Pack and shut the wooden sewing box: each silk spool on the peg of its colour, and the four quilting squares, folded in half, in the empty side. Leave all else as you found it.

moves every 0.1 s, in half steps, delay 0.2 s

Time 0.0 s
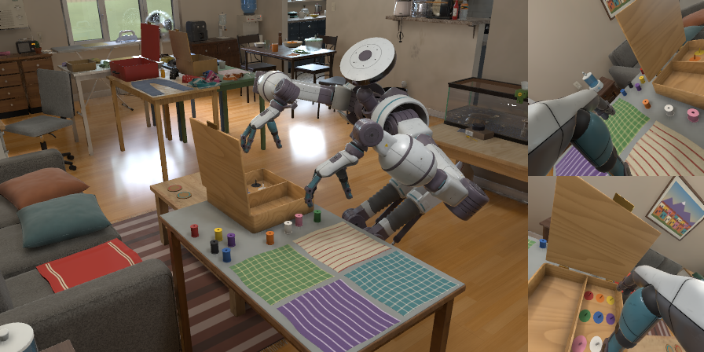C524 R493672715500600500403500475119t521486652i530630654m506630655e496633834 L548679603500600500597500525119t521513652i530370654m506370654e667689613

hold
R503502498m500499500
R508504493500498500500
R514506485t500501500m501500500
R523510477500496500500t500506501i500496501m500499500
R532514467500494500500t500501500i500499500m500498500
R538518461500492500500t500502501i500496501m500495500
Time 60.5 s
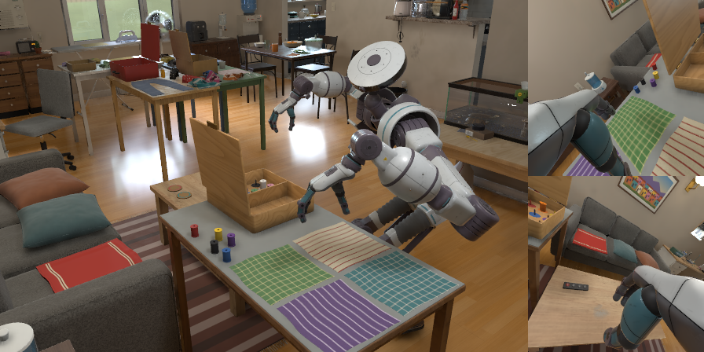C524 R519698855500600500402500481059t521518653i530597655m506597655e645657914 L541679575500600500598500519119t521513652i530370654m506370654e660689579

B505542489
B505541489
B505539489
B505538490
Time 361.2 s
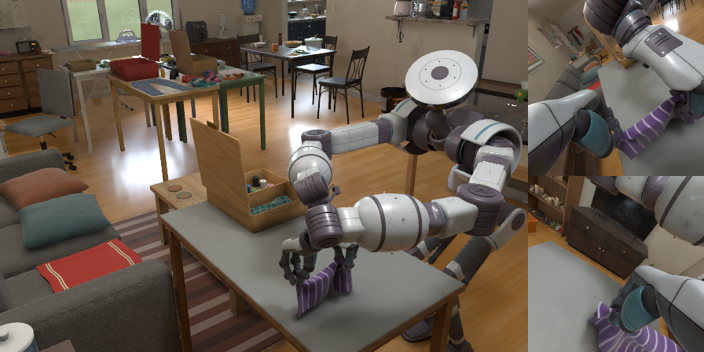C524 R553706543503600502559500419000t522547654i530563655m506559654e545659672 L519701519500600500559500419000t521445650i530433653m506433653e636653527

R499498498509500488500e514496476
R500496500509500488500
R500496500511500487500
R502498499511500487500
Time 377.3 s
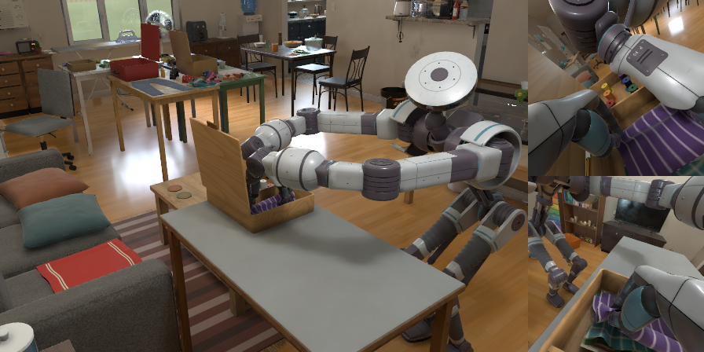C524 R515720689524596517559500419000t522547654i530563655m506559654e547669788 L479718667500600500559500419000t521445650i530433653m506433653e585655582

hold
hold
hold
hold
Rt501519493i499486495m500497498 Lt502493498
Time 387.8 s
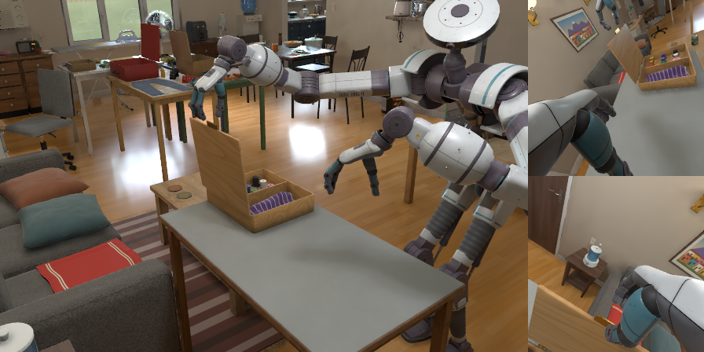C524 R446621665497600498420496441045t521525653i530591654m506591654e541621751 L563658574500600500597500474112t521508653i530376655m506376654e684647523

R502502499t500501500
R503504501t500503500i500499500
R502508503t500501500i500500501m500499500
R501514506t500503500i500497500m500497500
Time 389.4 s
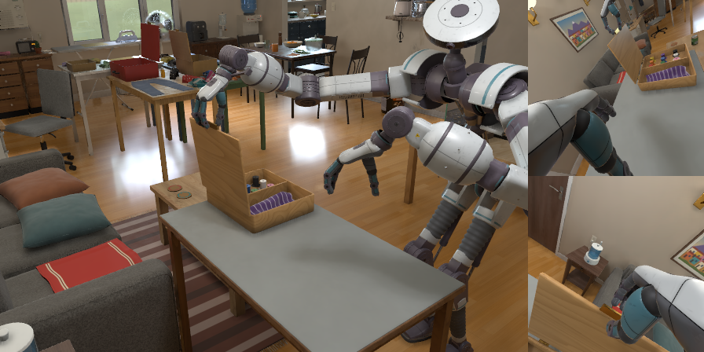C524 R447630666497600498420496441031t522533653i530583654m506585654e542625756 L563658574500600499597500474112t521508653i530376655m506376654e684647523

Rm500497501
Rt500501500i500499500m500501500
Rt500507498i500496499m500499499
Rt499500500i500501500m500499500
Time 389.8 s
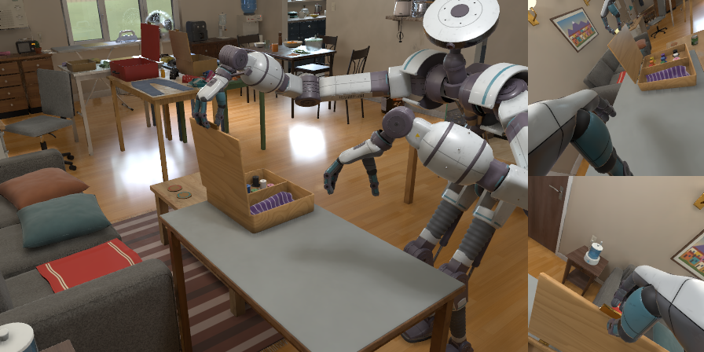C524 R447630666497600498420496441024t522536653i530580654m506581654e542625756 L563658574500600499597500474112t521508653i530376655m506376654e684647523

Rt500503499i500498499m500498500
Rt500496501i500501501m500501501
Rt500500501i500498501m500498501
Rt500500501i500501500m500499500
Rt501510498i500495498m500496499
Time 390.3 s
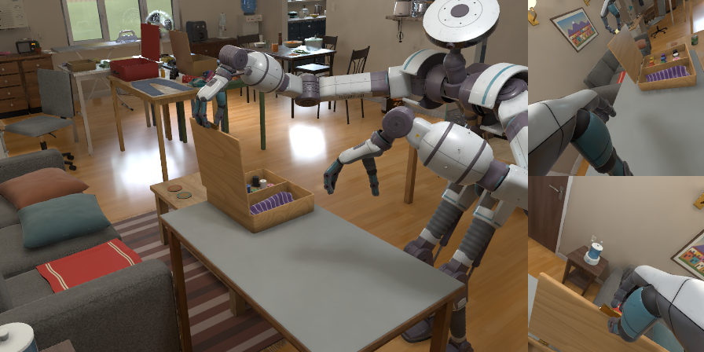C524 R447630666497600498420496441021t521538652i530579654m506581654e542625756 L563658574500600499597500474112t521508653i530376655m506376654e684647523

Rt500501500i500499500m500498500
Rt500502499i500498500m500499500
Rt499496501i500503501
Rt500499501i500499501m500498500
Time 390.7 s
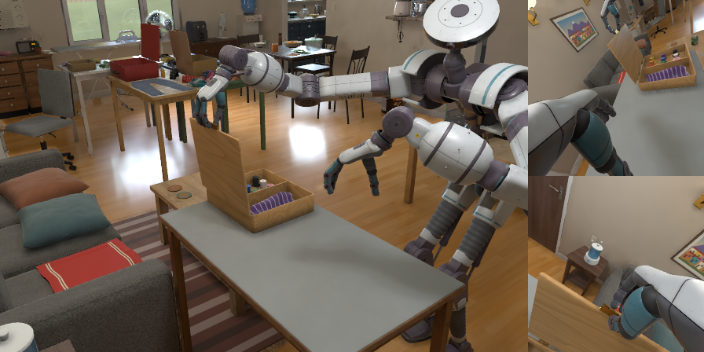C524 R447630666497600498420496441016t522541652i530577654m506578654e542625756 L563658574500600499597500474112t521508653i530376655m506376654e684647523

Rt500502500i500499500m500499500
Rt501510497i500493498m500496499
Rt500499500i500499500m499500500
Rt500502500i500498500m500499500
Rt500504499i500497499m500499499
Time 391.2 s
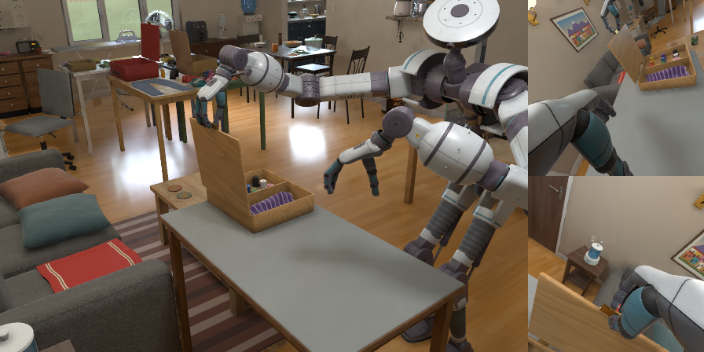C524 R447630666497600498420496441009t522545652i530573653m506575654e542625756 L563658574500600499597500474112t521508653i530376655m506376654e684647523

Rt501510497i500493498m501497499
Rt500496501i500502501m500500501
Rt500497501i500503501m500501501
Rt500501500i500501500m500501500
Rt499497501i500502500m500500501
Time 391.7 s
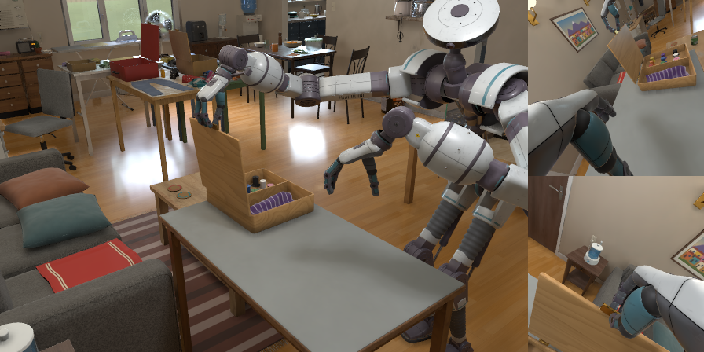C524 R447630667497600498420496441006t522547651i530571653m506574653e542625756 L563658574500600499597500474112t521508653i530376655m506376654e684647523

Rm500500501
R504502502i500502501
R508502505499500503500
R513502511498500504500m500500499
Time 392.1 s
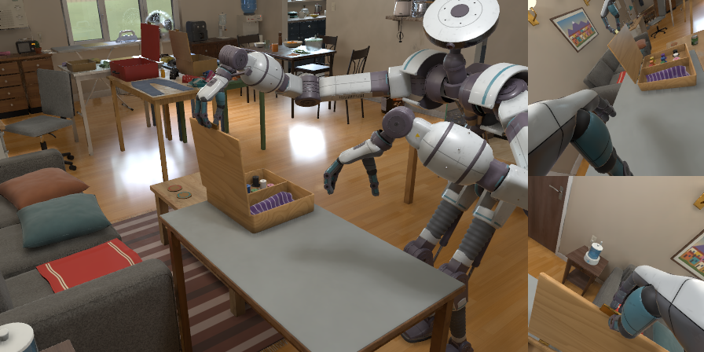C524 R447630666497600498420496441013t521542653i530575654m506575655e542625756 L563658574500600499597500474112t521508653i530376655m506376654e684647523

R518500515498500504500
R524500516496500505500
R527500519497500506500i500499500m500499500
R531498521497500506500
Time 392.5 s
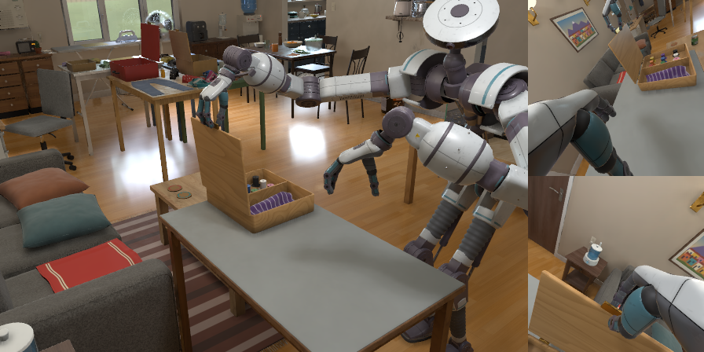C524 R450630669494600496420493441014t521541653i530575655m506576654e544628762 L563658574500600500597500474112t521508653i530376655m506376654e684647523

R533498525497500506500
R536500525495500508500
R537502527495500508500
R541504529495500508500i500499499
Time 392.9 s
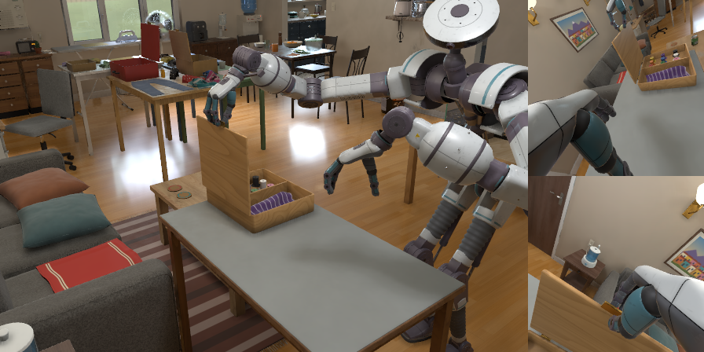C524 R456630673489599494420488441014t521541653i530575655m506575655e547631769 L563658574500600500597500474112t521508653i530376655m506376654e684647523

R542506531495500508500
R543508533494500510500i500499499m500499499e532510567
R543510533494500510500i500499500e536508569
R545512534494500510500
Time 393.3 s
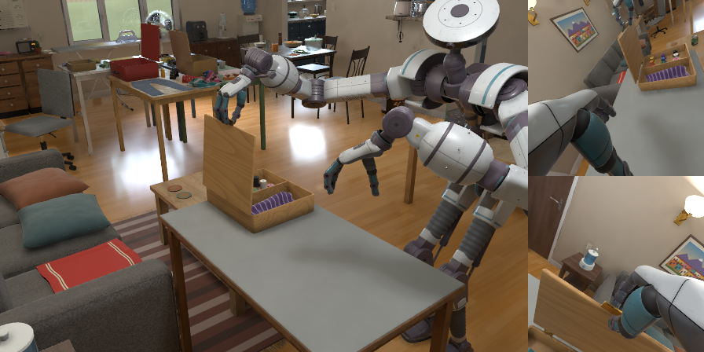C524 R464631679483598491421481442013t521541653i530575654m506575655e552634780 L563658574500600500597500474112t521508653i530376655m506376654e684647523

R548512534494500510500m500500501
R548518534494502510500
R548520534494502510500
R548522534493500511500
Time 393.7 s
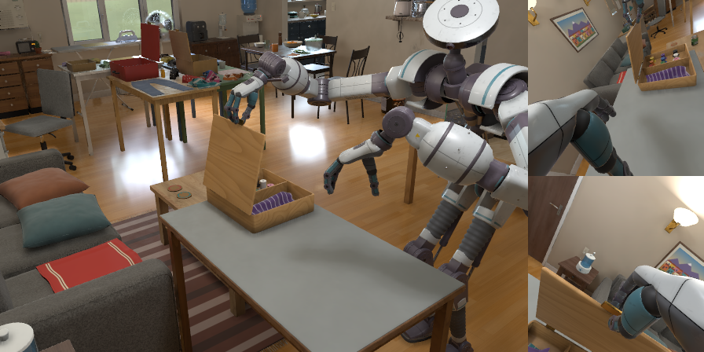C524 R473633685474596487423472443013t521541653i530574654m506575655e560636795 L563658574500600500597500474112t521508653i530376655m506376654e683647523

R549524536493500511500
R549526536493500511500
R548530534493502511500
R545532534493502511500
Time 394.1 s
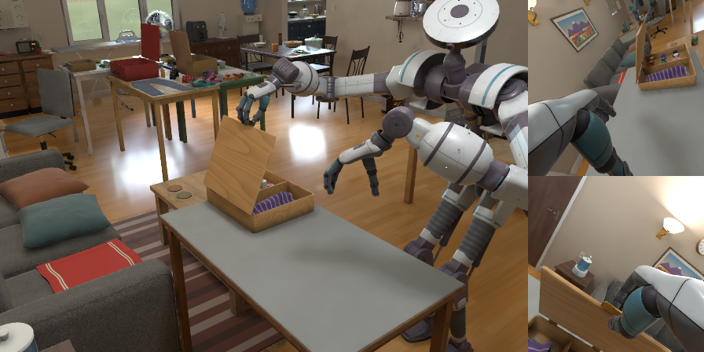C524 R482637692466593483425463445013t521541653i530574654m506575655e571637809 L563658574500600500597500474112t521508653i530376655m506376654e684647523

R545536534494502510500e564464565
R544536532494500510500i500501500e562452561
R543538530493500511500e561450557
R542542531493502511500
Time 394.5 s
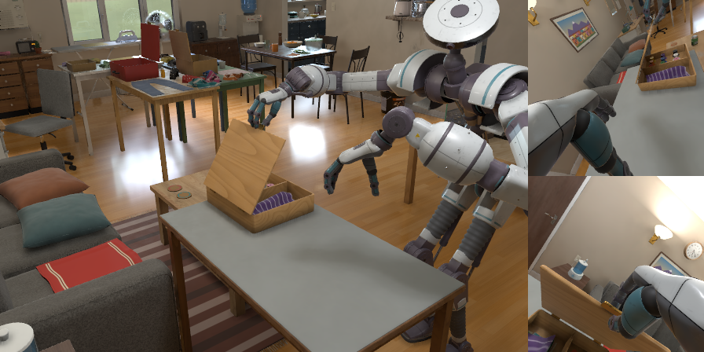C524 R491644699458589479428454449013t521541653i530574654m506575655e584632823 L563658574500600500597500474112t521508653i530376655m506376654e684647523

R541540529493502511500
R537542527493502511500
R536544525494502510500
R533544525493502509500
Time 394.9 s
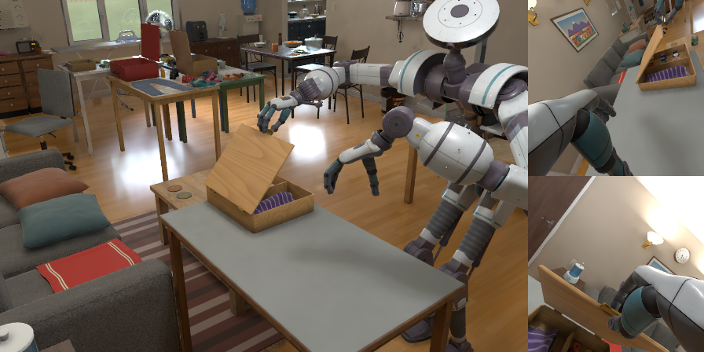C524 R499651705451583475431445452013t521541653i530575654m506575655e595622833 L563658574500600500597500474112t521508653i530376655m506376654e684647523

R532544523493500509500
R530544519493500509500
R527544519494502510500
R525542518494502510500
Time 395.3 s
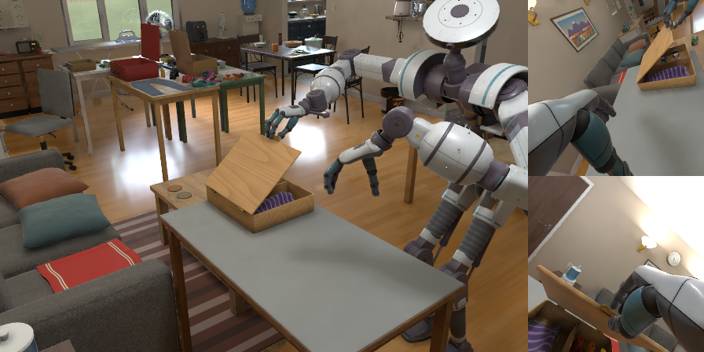C524 R507661710444578472436438456014t521541653i530575654m506575655e603609838 L563658574500600500597500474112t521508653i530376655m506376654e684647523

R522542517493502509500
R521538516493502509500
R519536512495502508500
R518536510495502508500t501500500
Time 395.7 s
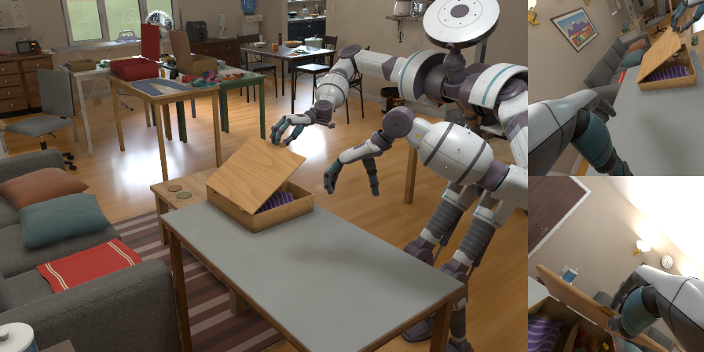C524 R511669713439573469439432459014t521541653i530575654m506575655e604606839 L563658574500600500597500474112t521508653i530376655m506376654e683647523

R515534510496502505500
R512532509496502505500t501501500
R510526508496502505500
R509524507498500504500
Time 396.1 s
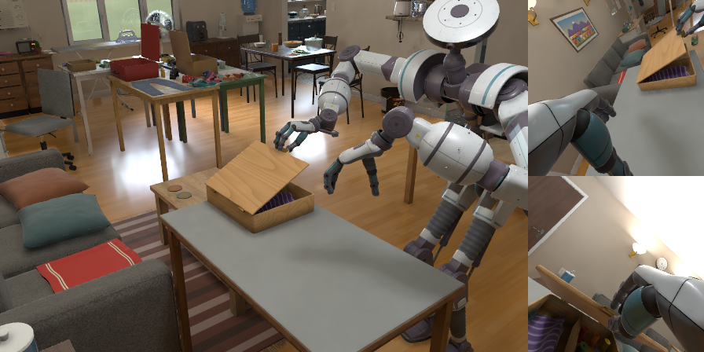C524 R514676715435569468442428463014t522541653i530575654m506575655e604608839 L563658574500600500597500474112t521508653i530376655m506376654e683647523

R506520506498500504500
R505516504
hold
hold
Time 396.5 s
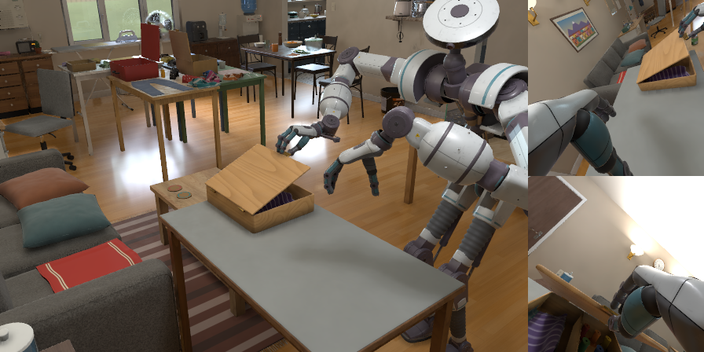C524 R515680716433566466444425464013t522541653i530575654m506575655e604610839 L563658574500600499597500474112t521508653i530376655m506376654e683647523

hold
R501502502
R504508502499500503500t499501499
R505516504498502504500
R508524505496502505500
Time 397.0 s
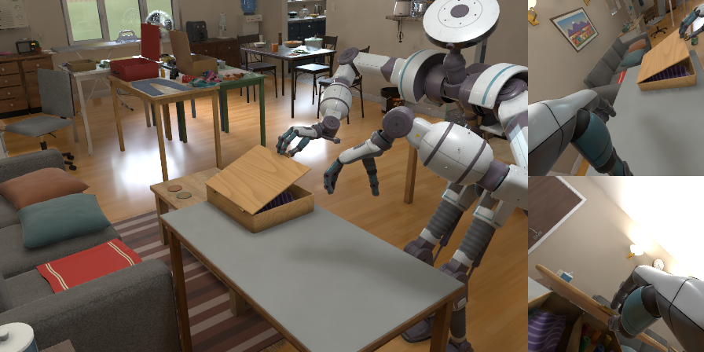C524 R516681717433566466444425464013t522541653i530575654m506575655e604611839 L563658574500600499597500474112t521508653i530376655m506376654e683647523

R511530507494502506500
R514538508495500508500
R515542510495502508500
R512544509495502508500t500500501
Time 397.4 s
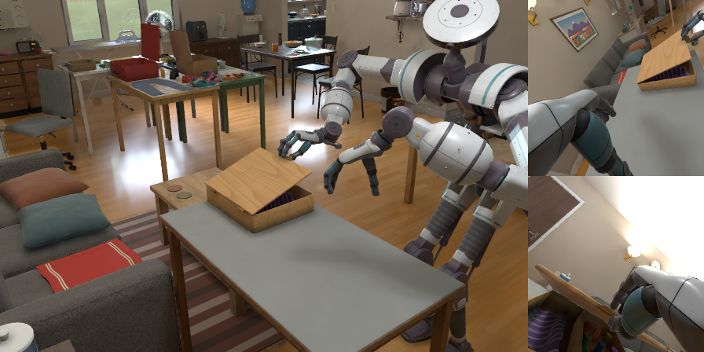C524 R518687718430562465447422468013t521541653i530575654m506575655e604615838 L563658574500600500597500474112t521508653i530376655m506376654e683647523

R514546508492502507500
R511546507493502509500
R509544507495502508500
R508540505495502508500
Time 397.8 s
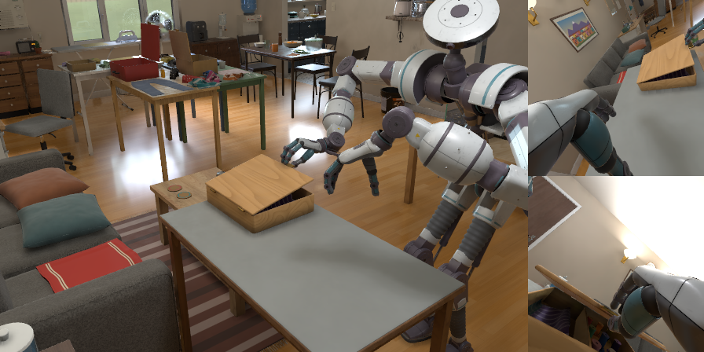C524 R520694719427557463450418472014t521541654i530575654m506575655e603621838 L563658574500600500597500474112t521508653i530376655m506376654e683647523

R506536503494502506500
R504534502496502505500t501502499
R501530502496500505500
R501526502496500505500
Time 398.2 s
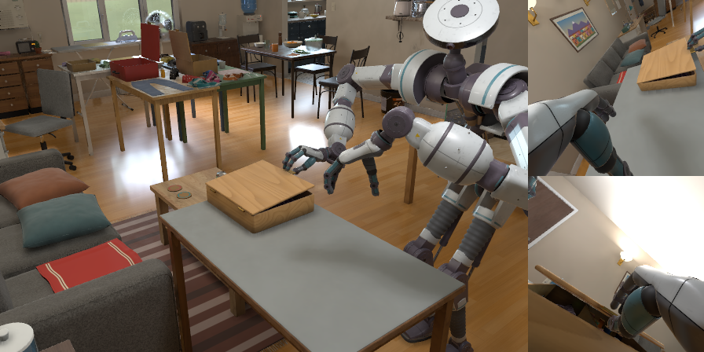C524 R521702720424552462454415475014t521541654i530575654m506575655e604630836 L563658574500600499597500474112t521508653i530376655m506376654e683647523

R503524501
R503520501498502504500
R503516501
R501514502
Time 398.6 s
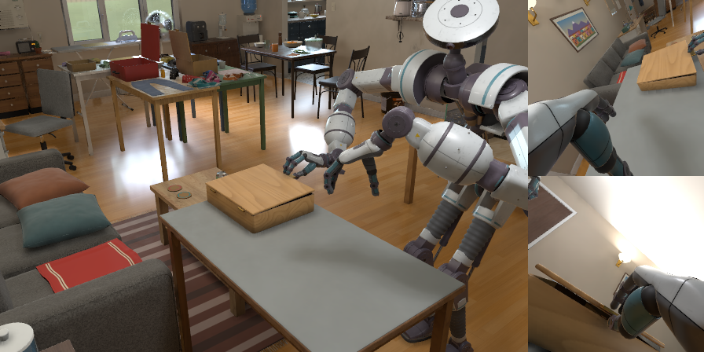C524 R521707721422549461456413477013t521542653i530575654m506575655e604636835 L563658574500600499597500474112t521508653i530376655m506376654e683647523

R500512500498500501500t501500500
R500510500t500500501
R500508500
Rt499499500
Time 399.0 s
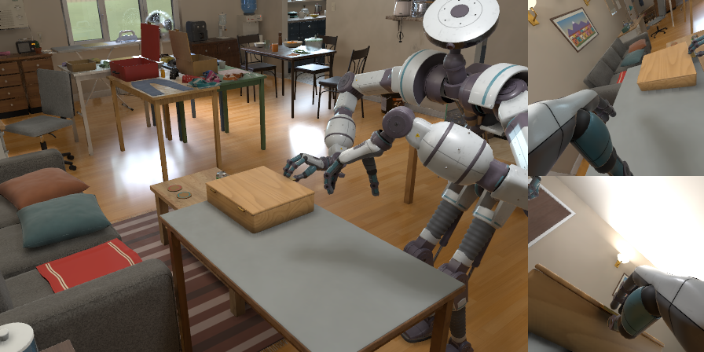C524 R521710721421547461458412479013t522542653i530575654m506575655e604640834 L563658574500600499597500474112t521508653i530376655m506376654e683647523

R500504500i500499500m500500499
R500504500500500500500
hold
hold
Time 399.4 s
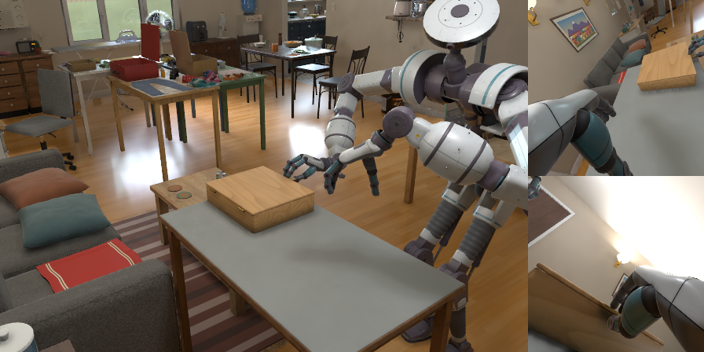C524 R521711721421547461458412479014t521541653i530576655m506576655e605641834 L563658574500600499597500474112t521508653i530376655m506376654e683647523

Ri500498500
Rm500498499
R497504499
R497506499i500497499
R498508501m500498500
hold
Rm500497500
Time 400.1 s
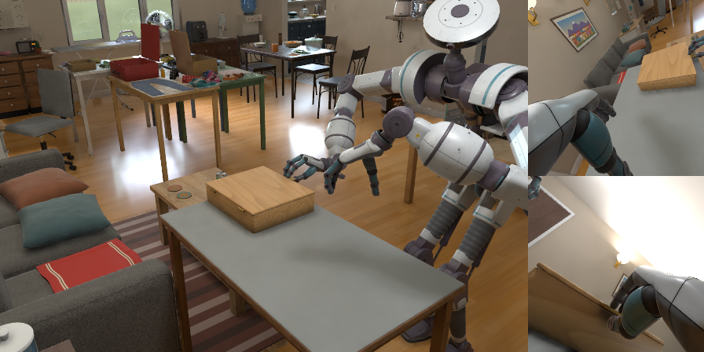C524 R521711721421547461458411479015t521541653i530576655m506576654e605641834 L563658574500600499597500474112t521508653i530376655m506376654e683647523

Ri500496499
hold
R497508499i500495499m500496499
Ri500496499m500497499
hold
Rt500498500i500497498m500498499
R498506501t500497500i500499498m500499499
Rt500498500i500498498
R501504502t500496500i500502499m500502499
R501502502t500498500i499501500
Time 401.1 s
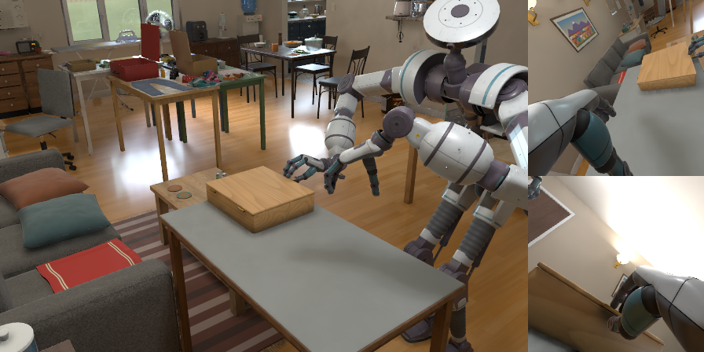C524 R522711721421546461459411479017t521539653i530577654m506577654e605641834 L563658574500600499597500474112t521508653i530376655m506376654e683647523

R501500502t500495500i499504500m500505500
R502498503t500498500m500503500
R505498504t500495500i500506500m500506500
R509498507t501498500i501503501m500502501
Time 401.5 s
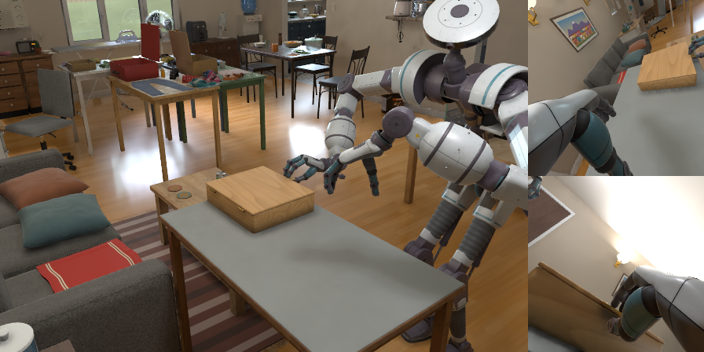C524 R522711721421547461458412479025t521535653i529580654m506580654e605641834 L563658574500600499597500474112t521508653i530376655m506376654e683647523

R511498510t501495500i501505501m500505501
R514498512t500498500i500502501m500502501
R515498514t500495500i500505500m500505500
R515498514t500499500i500501500m500501500
